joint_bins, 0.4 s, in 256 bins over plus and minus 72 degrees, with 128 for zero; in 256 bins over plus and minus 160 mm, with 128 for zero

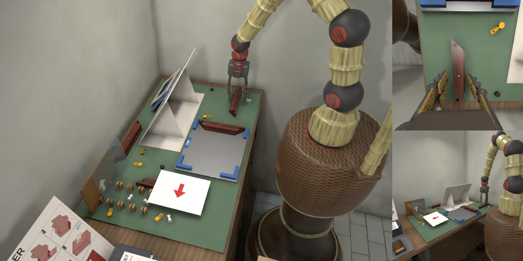R joints 54 12 36 102 0 29 -127, 317 -397 67, 0 0 -100, 95 -30 0, 50. Torso joints 297. Base. Camera 576 845 1035, -3 -72 -69, -100 7 -3

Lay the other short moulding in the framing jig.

128 132 130 126 128 124 128 97 128 128 128 128
